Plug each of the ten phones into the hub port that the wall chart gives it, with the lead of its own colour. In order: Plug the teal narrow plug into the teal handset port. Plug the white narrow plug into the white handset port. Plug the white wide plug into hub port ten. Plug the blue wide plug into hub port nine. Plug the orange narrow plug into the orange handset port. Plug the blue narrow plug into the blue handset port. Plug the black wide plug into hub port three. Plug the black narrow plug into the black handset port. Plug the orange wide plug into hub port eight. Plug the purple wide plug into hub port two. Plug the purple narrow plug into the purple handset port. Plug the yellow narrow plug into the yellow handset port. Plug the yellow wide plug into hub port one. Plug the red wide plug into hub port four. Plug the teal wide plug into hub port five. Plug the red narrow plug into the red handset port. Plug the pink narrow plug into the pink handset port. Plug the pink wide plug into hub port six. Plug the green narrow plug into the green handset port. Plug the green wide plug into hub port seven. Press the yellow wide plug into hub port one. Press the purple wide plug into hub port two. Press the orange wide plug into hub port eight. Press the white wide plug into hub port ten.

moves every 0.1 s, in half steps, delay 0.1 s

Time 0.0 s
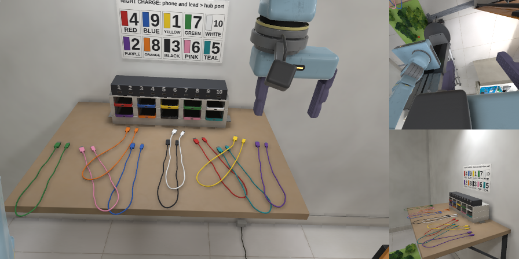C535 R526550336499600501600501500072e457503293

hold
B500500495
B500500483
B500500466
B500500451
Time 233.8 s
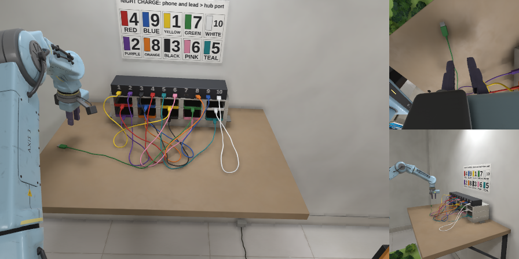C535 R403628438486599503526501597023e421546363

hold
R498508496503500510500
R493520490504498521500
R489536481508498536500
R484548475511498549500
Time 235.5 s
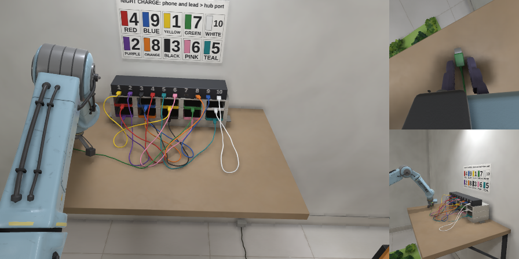C535 R391651434445583513524501597022e440554371

hold
hold
hold
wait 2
R503490500
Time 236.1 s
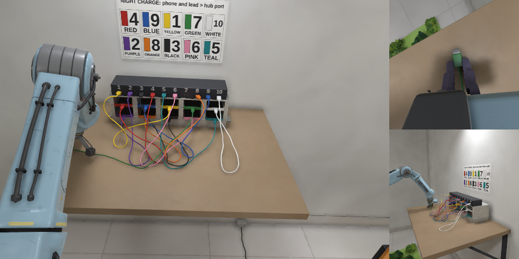C535 R391651434445583513524500597015e440554371

R511472499
R526444495500502500500
R540424488500504500500
R557426481500516500500
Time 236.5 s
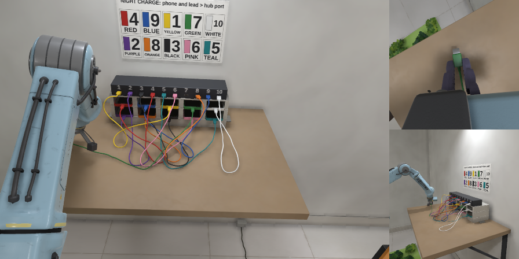C535 R395643433445582514525500597015e442549369

R572440475498528499500e527432448
R582448472498536499500e527434442
R584454469500542500500e531438440
R587458469500544500500e529442439
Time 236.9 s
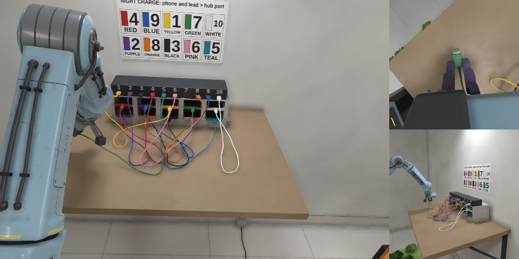C535 R411630427450583526546500589015e448534357

R587460469500542500500e524448440
R588460471498542499500
R591460474498542499500
R595464482500542500500
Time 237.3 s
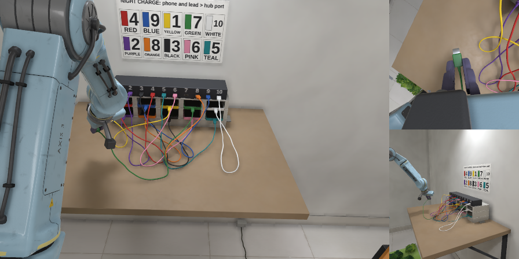C535 R430621420461583540573501569015e453523344

R596468493500540500500
R599472506500536500500
R597476514500532500500
R600480521500532500500
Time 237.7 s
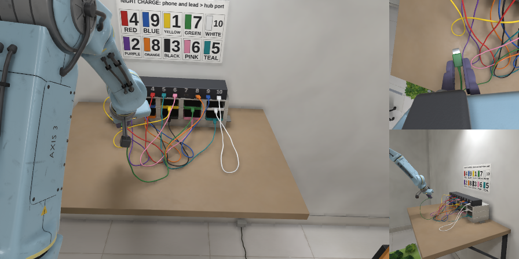C535 R451614419474583550589501545015e456517335

R599482526500530500500
R600482524498530499500
R597482524498530499500
R595482528500530500500
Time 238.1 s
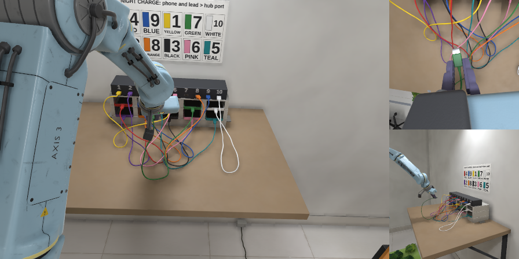C535 R473610424486583554597501523015e459518336

R593484534500530500500
R583492553500526500500e500532546
R562500573501518498500e498546562
R535510590501510498500
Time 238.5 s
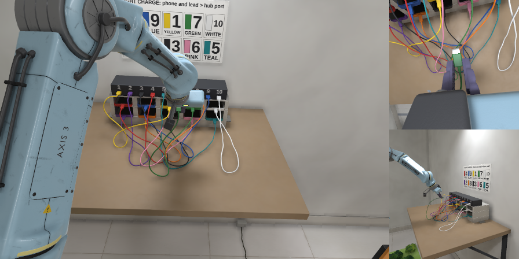C535 R492607434497583555600502503015e460522342

R514516597
R502520600
R497522599
R499522587
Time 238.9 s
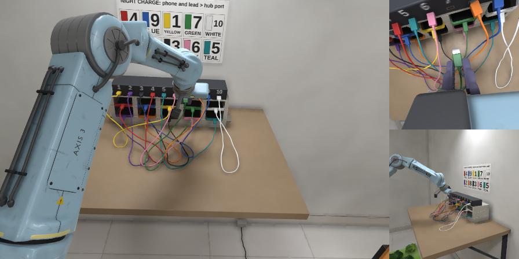C535 R496611455499583555600501500015e460536358

R497522573
R496522548
R498518526
R500510510
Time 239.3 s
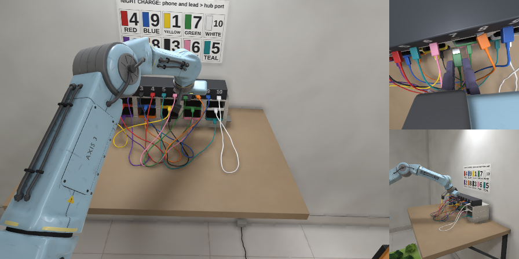C535 R496615468499583555600501500015e462551368

hold
hold
hold
hold
R501500511
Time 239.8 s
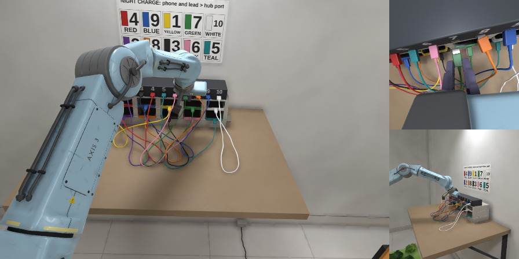C535 R496616469499583556600501500015e462553369

R503500520
R503502520
R502500514
R501498516
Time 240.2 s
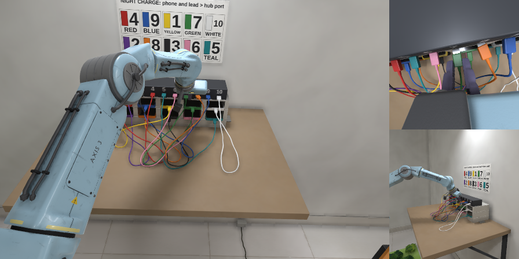C535 R496616472499583555600501500015e463557371

R500498520
R500498526503502500500
R501500528
hold
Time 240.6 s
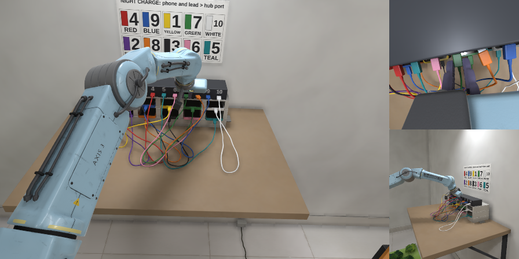C535 R496616474499584554600502499015e464561373

R500498520
hold
hold
R500498510
R502498501506498499510
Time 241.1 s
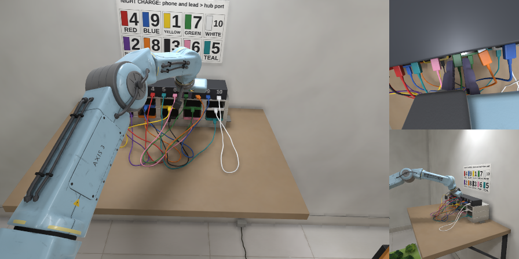C535 R496616474499584553600502499015e464562374

R500498500506498499508
R501500498503500500500
hold
R501498498
